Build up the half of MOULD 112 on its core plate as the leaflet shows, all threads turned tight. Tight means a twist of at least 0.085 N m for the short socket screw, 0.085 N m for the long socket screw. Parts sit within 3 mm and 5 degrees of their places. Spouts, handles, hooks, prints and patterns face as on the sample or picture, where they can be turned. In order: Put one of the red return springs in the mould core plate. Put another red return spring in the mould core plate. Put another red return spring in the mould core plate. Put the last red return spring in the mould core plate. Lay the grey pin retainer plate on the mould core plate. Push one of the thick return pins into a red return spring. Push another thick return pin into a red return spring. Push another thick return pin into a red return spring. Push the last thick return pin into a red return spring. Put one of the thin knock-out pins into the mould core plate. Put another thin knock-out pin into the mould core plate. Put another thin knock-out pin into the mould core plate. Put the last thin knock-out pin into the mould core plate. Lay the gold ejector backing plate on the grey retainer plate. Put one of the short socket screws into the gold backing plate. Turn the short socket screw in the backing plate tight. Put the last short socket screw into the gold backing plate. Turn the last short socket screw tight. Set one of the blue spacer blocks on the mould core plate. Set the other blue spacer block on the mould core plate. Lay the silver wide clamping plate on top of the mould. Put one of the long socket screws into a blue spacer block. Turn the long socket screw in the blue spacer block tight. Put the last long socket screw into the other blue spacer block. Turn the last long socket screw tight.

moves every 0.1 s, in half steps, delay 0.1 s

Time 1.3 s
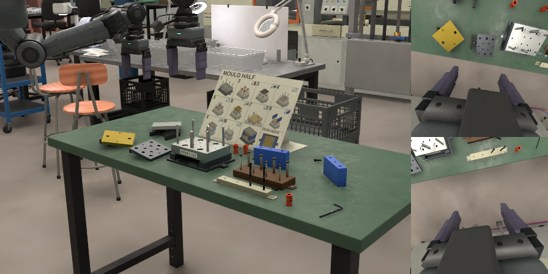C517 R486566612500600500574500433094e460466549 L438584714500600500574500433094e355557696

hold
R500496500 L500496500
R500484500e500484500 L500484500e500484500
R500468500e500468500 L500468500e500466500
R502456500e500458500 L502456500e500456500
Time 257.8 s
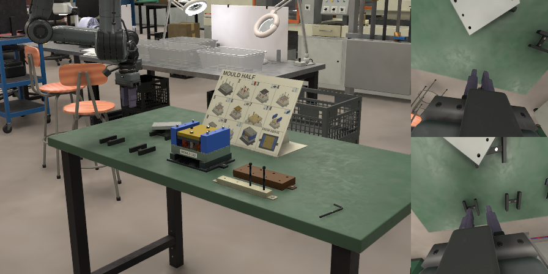C517 R423620758500600500575500433030e425550670 L418616815500600500441500419014e337548779

hold
hold
hold
R502500501500500500489 L502500501500500500506
R506502502500496500500 L508504503500504500500
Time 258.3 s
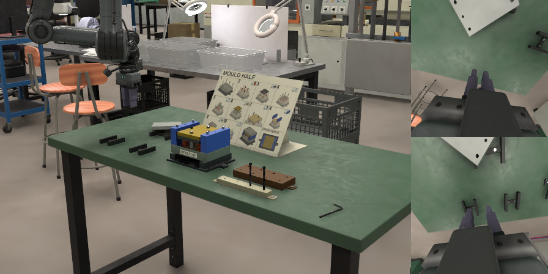C517 R424620757500600500575500433030e426550669 L419616814500600500441500419014e337548779

R512506503497492501500 L517510504498510499500
R525512509494484501500 L533520505497520501500
R536518514493476500500 L547528509496528499500
R544522517493470500500 L555532515497534498500
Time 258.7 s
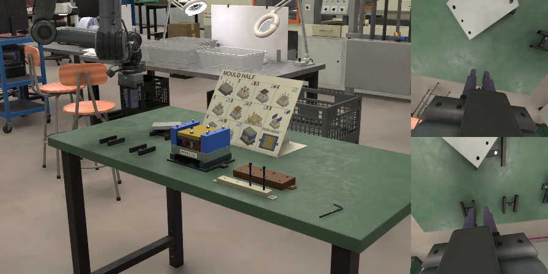C517 R426622759500600498579499439019e425550672 L422619815499600499434499425020e341549780

R547524517492468502500 L559536513497536498500
R548524518492468502500 L559536513496536499500
R549522521492468502500 L560534514494536498500
R548524518491468503500 L559536513495536497500
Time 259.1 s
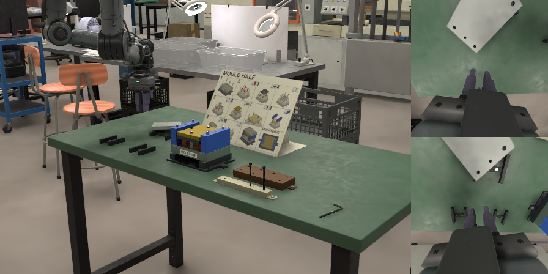C517 R437627762500600492591496459019e426551680 L435627818499600496417497445020e355551786

R548524518491468503500 L558536514495536497500
R548524518491468503500 L554538512495536497500
R549522521491468503500 L551540510496536495500
R544520517492470504500 L538544508496534495500
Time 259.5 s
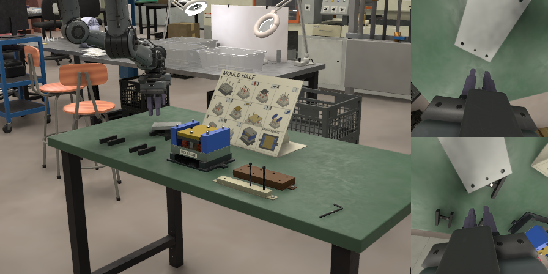C517 R447632766501599484599497484019e431551690 L448635821500600491405497470020e370550794

R538518516492474504500 L523544506496530495500
R528514509495482504500 L511536502498522496500
R517508507498490503500 L503524502498512499500
L500512500
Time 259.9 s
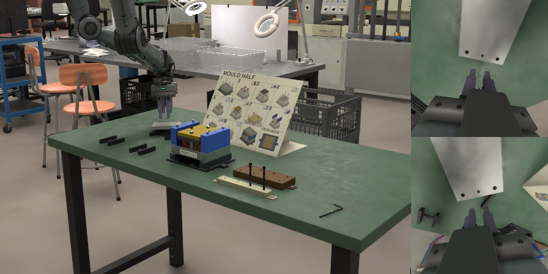C517 R456636770501598479600500503019e436549699 L454644822501599489400500493020e380547802

L498504499500502500500
L498500499
hold
hold
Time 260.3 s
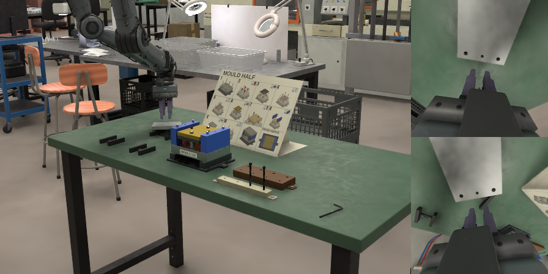C517 R457637770501598478600500505019e436549700 L454646822500599488400500495020e381547803

hold
R501510498498500499540 L499510497500498500540
R503520499498498499540 L501520496500498500540
R503524499500498500540 L502524494500500500540
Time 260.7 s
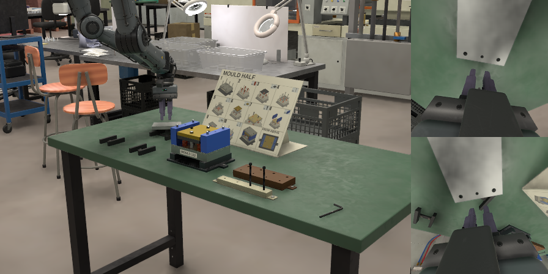C517 R457638770501597478600500505019e437549701 L454647822500599488400500495020e381546804

R501526498500500500540 L502524494500500500540
R500526500500500500540 L500526493500500500540
R500524500500500500540 L501524496498500499540
R499520497500500500533 L501520496500500500534
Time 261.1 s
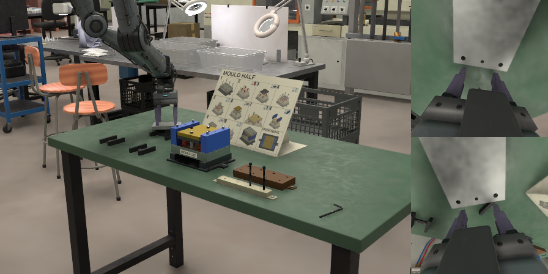C517 R457644770501597478600500506068e438548704 L454653821500599488400500495060e385545805

R499518497 L501516496500500500500
R499510504502500501500 L501510488498500499500
R499504516504500501500 L501506484496500499500
R503500517 L510506478494500501500
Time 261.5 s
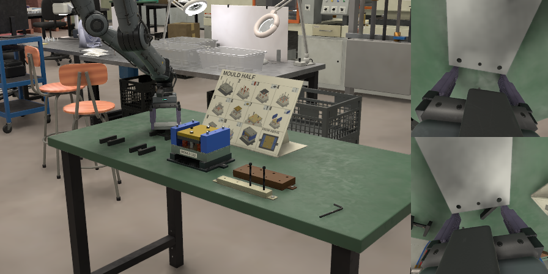C517 R456647771501598478600501505094e438548706 L453655820500599488400500494094e387544805

R502500516506500499500 L507506471494500498500
R498500525507500500500 L504506465493500500500
R496500531509500501500 L504506457491500499500
L503506456
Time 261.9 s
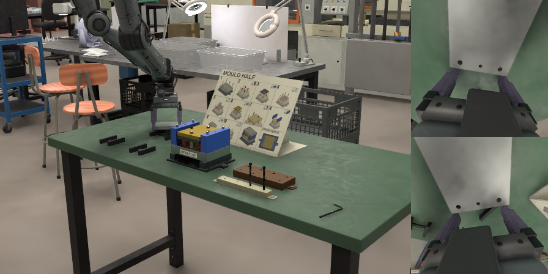C517 R457647771500598478600501506094e438547707 L454655820500599487400499494093e388544805

R495500533 L503506456491502499500
hold
hold
R495492533 L504498455
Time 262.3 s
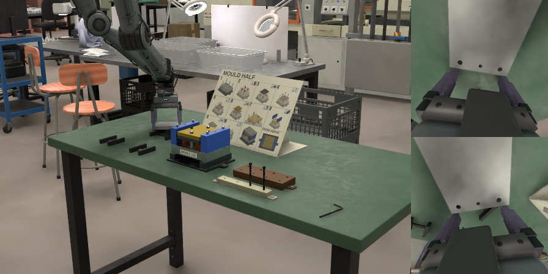C517 R457647771500598478600501506094e438547707 L454655820500599487400499494093e388544805

R495482533 L504488455
R496468535513500499500 L503472459494500498500e471516468
R497452541516500498500 L504456465497500498500
R498440539519500501500 L506440463498502499500
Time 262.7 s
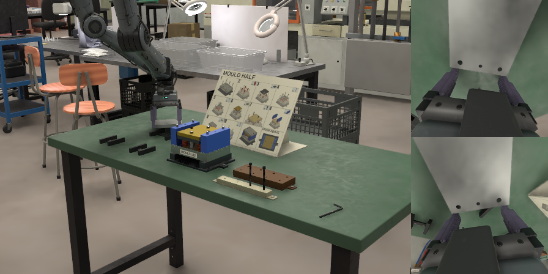C517 R457644770501598479600501506094e438548705 L454651819500599488400500494093e384546803

R498430539522500500500 L506426463500502500500
R498424539522500500500 L507420464501502498500
R497422541523500501500 L504420465503502499500
R497422541523500501500 L504418465503502499500
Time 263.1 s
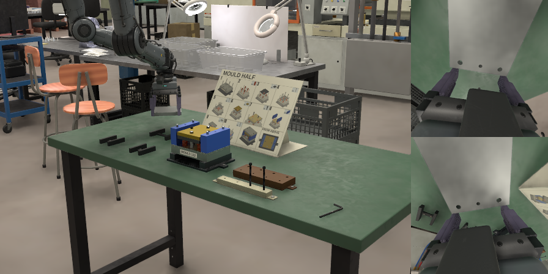C517 R457631770501599485600500506094e435550696 L454635820500600495400500494093e374549800

R499424538523500501500 L507420461501500498500
R502430530522496500500 L505430453500496500500
R509440516521492502500 L506442437498492499500
R523458491519484501500 L508464409496484499500
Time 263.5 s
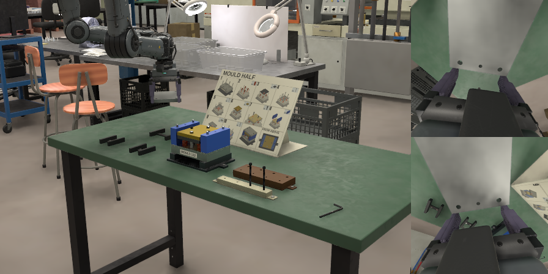C517 R458618769500600492600500508094e431551689 L453619818499600503400500492093e369550797

R534476467514476500500 L510482384492476497500
R539484456512470501500 L510492370492472497500
R538488453512468501500 L512494366491470496500
R536490454513468502500 L516494364492470494500
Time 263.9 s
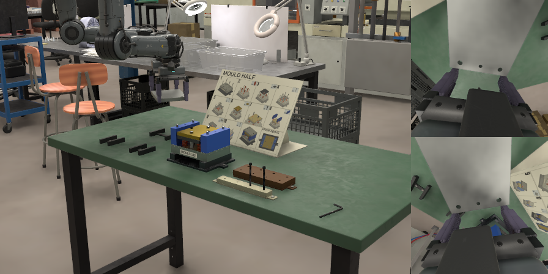C517 R467615754501600494596501527094e425551679 L453616801498600505404499473093e366551793

R534494453511468502500 L519490364492470494500
R530496455511470502500 L522488366490470493500
R524496463511472502500 L524486374491472492500
R511496481509478504500 L523486397491480492500
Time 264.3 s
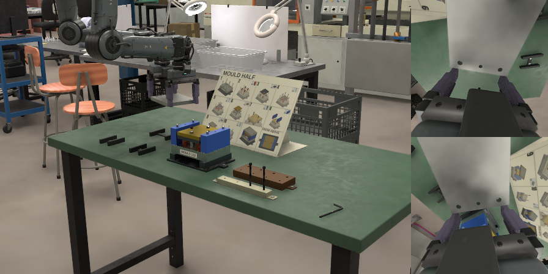C517 R477615736502600496588500548094e419550673 L453616780496600504412499452094e366551791

R500496500509486504500 L524486425489488491500
R489498519 L523486448491494489500
R482498527
hold
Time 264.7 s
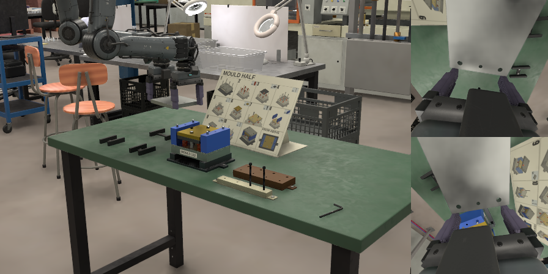C517 R481615730502600496583500555094e417549672 L453616772496600504417499445094e367551789

hold
B500499500
B498494502
B495485507
R481498528508498506500 L525486463 B492474512
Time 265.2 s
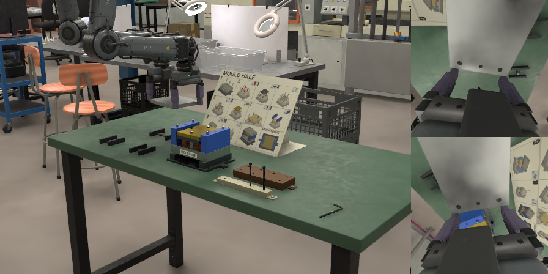C517 R481615729503600496583500555094e418549671 L453616771496600504417499444094e368551788

B489464516
B487456519
B485449523
B483443525
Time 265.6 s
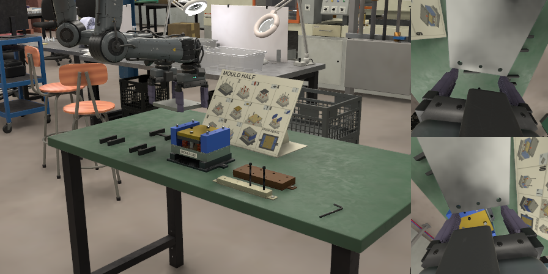C517 R486615717503600496580500560094e425549658 L456617757496600503420499440094e370551772

B482439527
B482438528
B482438528
B482441526
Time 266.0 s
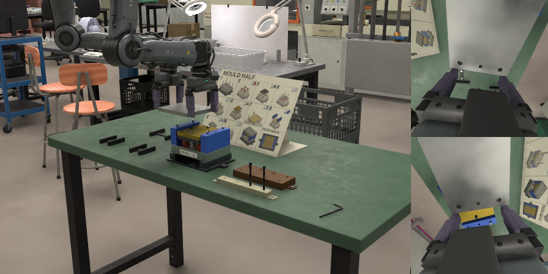C517 R496615699503600496575500567094e440549635 L463617736496600503425499433094e375551744

B483445524
B485450522
B488457519
B490466515
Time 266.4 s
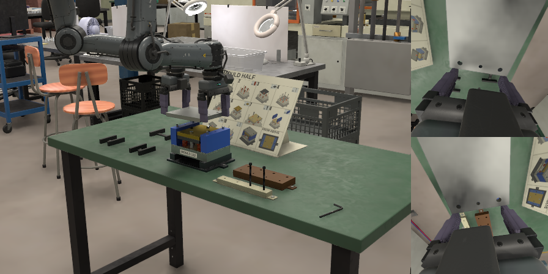C517 R506615683503600496570501572094e455549615 L470617718495600502431499428094e382551719

B493476511
R472498529 B496487506
hold
hold
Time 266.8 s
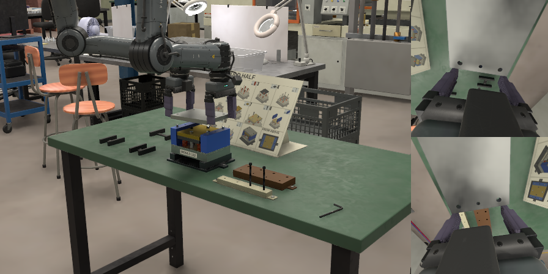C517 R511615678503600496568500574094e463549606 L474617711495600502433499426094e386551707

hold
hold
hold
hold
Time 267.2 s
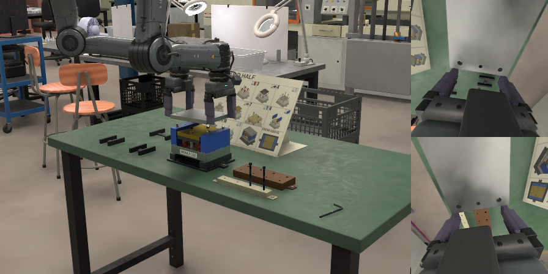C517 R510615678503600496568500574094e462549607 L473617712495600502433499426094e386551707

R472504526 L530488473
R472510526 L528490472495498488500
R472512526508498506500 L528490472
R472510526 L530488473
L531488475
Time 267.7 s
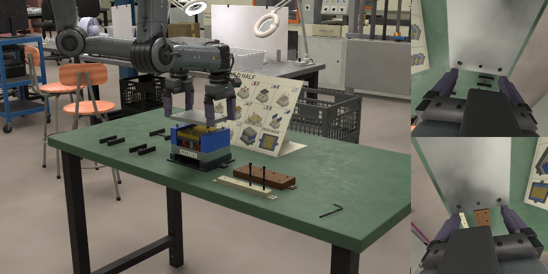C517 R510617678503600497567500574094e464549605 L473617711495600503433499426094e386551707

hold
hold
hold
R473506527 L531494475
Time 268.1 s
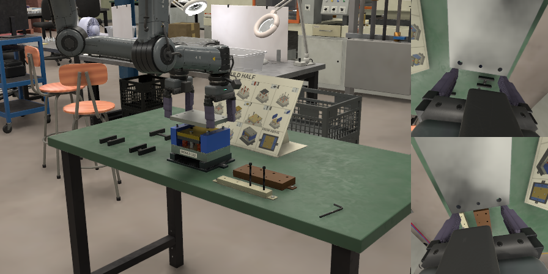C517 R510618678503600497567500574094e465549605 L473618711495600503433499426094e386551707

R473514527 L532502476
R473514527 L532504476
R473514527 L532502479
R473510527 L532500479
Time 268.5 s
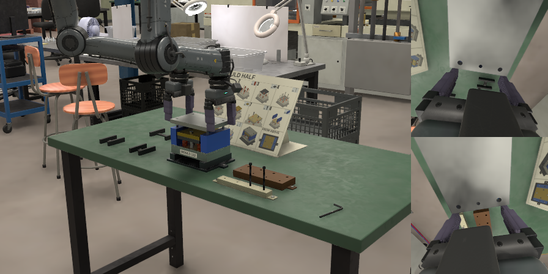C517 R510621678503600497567500574094e467549604 L473621711496600503433499426094e386551708

R472506526 L532496476
R472504526 L531494475
R473504527 L532492476
L532490476
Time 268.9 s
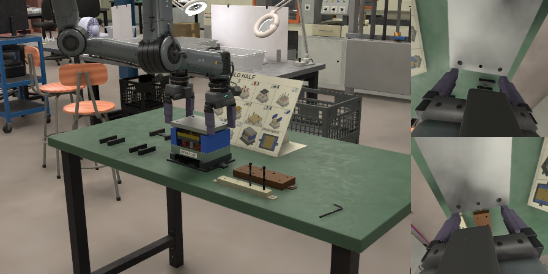C517 R510624678503600497568500574094e469549604 L473623711496600503433499426094e387550708

hold
hold
R472500526 L531490477
R472504526 L531494477
R472506526 L532496476
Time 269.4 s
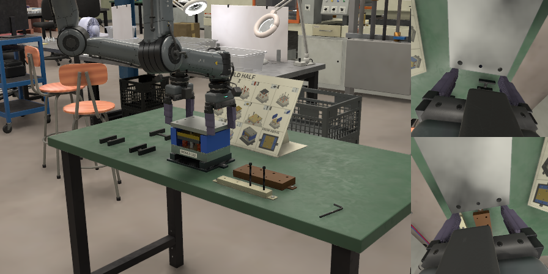C517 R510624678503600497567500574094e469549604 L473624711496600502433499426094e387550708

R472504526 L532494476
R472506526 L532492476
hold
hold
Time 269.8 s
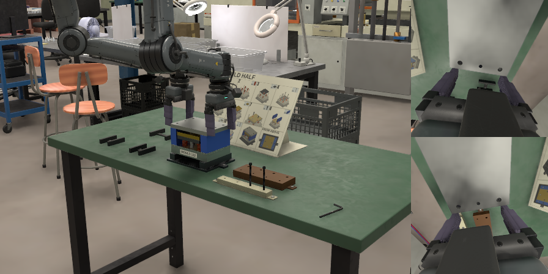C517 R510625678503600497567501574094e469549604 L473625711495600502433498426094e387550708

R479504519506498503500 L523494484498498491500
R487502512504498502500 L516496491500498494500
R497502506503498500500 L507498499502498496500
R503500500501498499500 L503500506502498496500
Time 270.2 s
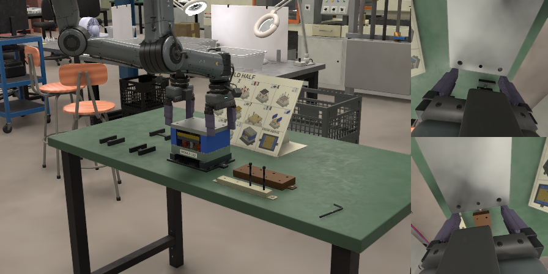C517 R510625678503600496567501574094e470549604 L473625711495600503433498426094e388550708

R504500499 L501500507
hold
R501500499500500500500 L497500500501500499500
hold
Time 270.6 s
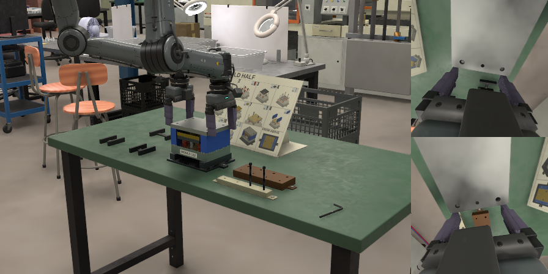C517 R511625678504600497567500574094e470549603 L473625712496600503433500426094e387551708

L500498500500500500500
hold
R499498499 L500498500
R499492499 L500486500
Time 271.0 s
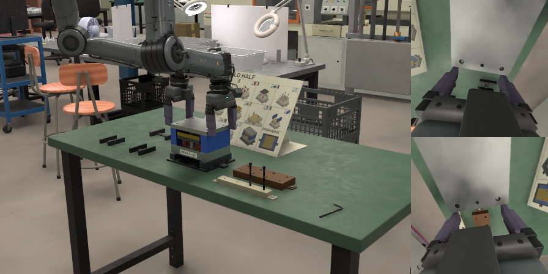C517 R511625678504600497567500574094e470549603 L473624712496600504433500426094e387550709

R500484500 L499474501
R500474500 L485470511500494500500
R500466500 L471474521499490499500
R499470501 L447486540499486499500
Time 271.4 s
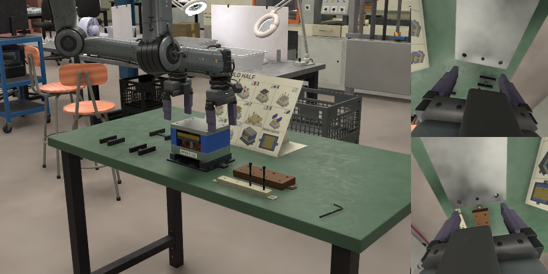C517 R511620678504600497567500574094e468549604 L471619714496600503435500424094e385551708

R500478500 L428494555499484499500
L416496563499482499500
R500498500 L412496564499482499500
L413496565500482497500
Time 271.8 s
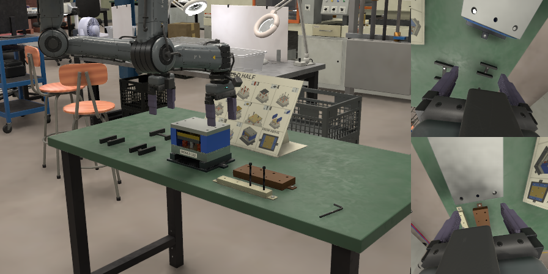C517 R511616678504600497567500574094e464549605 L455617726498600502446500416094e371551705

L413496565500482497500
L416498563499482499500
L425498555499484499500
L446498541499488499500
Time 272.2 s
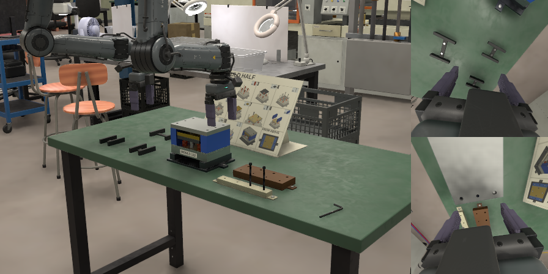C517 R511616678504600497567500574094e464549605 L436616740500600500458500409094e360549696

L468498527500492500500
L487498512
L496500504
hold
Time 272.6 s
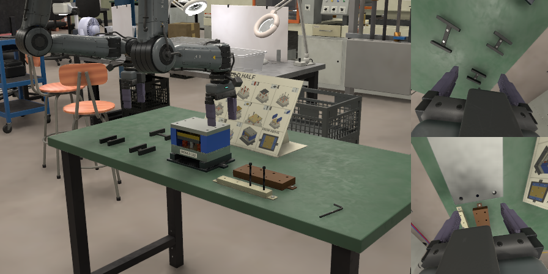C517 R511616678504600497567500574094e464549605 L429616745500600500462500407094e359548690

hold
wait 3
R499500501
hold
hold
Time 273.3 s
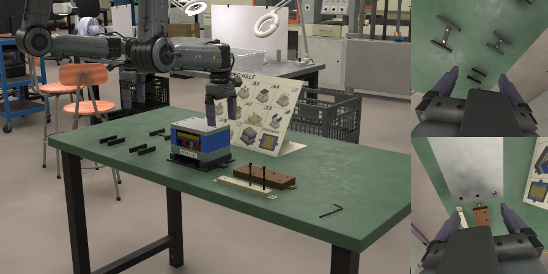C517 R511616678504600497567500574094e464549605 L430616745500600500462500408094e359548691

hold
B502499496
B508496486
B516492472
B523487458
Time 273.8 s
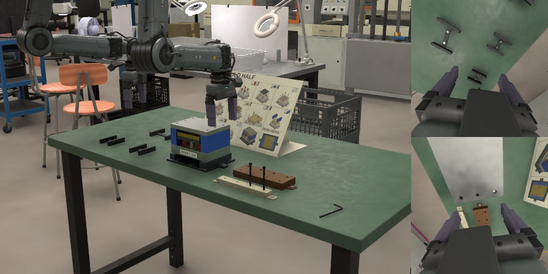C517 R512617677504600497568500573094e465549605 L432616745500600500460500408094e361548692

B529483446
B534479437
B536477432
B537477430
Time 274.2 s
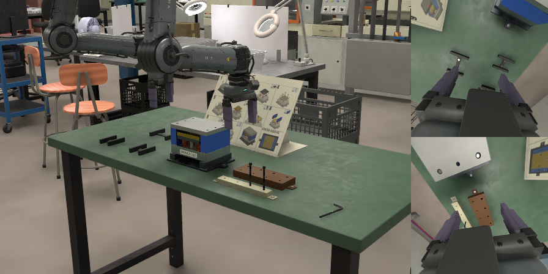C517 R528617665503600496579500562094e470549602 L460616746500600500446500416094e381548704

B537478431
B534479435
B530481443
B525485454
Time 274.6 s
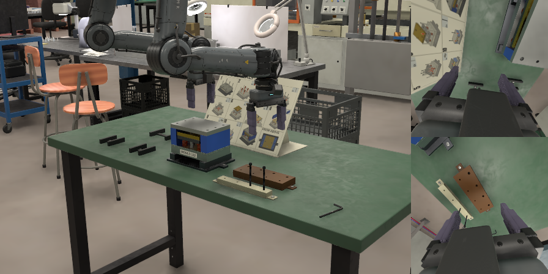C517 R547616646503600496590500543094e476549596 L497616739500600500430500429094e410548715

B518490467
B510494481
hold
hold
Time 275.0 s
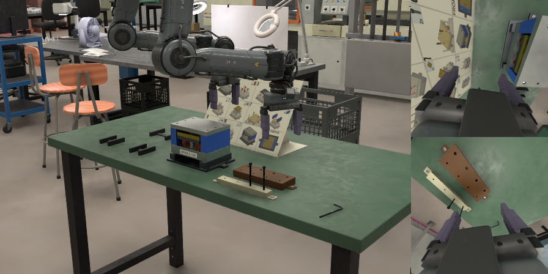C517 R554616634502600495594500533094e478549593 L515616732500600500422500437094e426548718

hold
hold
hold
hold
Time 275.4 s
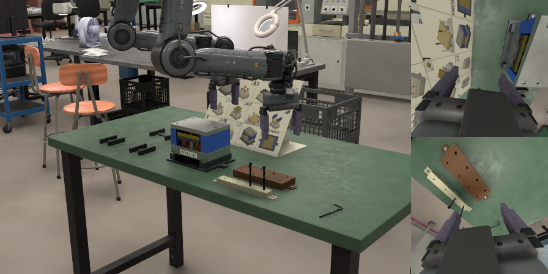C517 R554616634502600495594500534094e478549593 L514616732500600500422500437094e426548718

R494502498500504500460
R486506493500510500460
R473512486502518501460
R462516482504524499500
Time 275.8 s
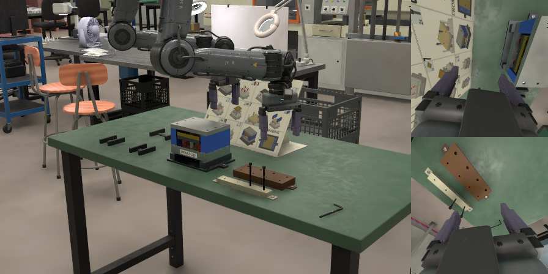C517 R552617634502600495595500530094e477549592 L514616732500600500422500437094e426548718

R452520479504528499500
R449522476502532501460
R448522478502534501460
R448522478504534499466
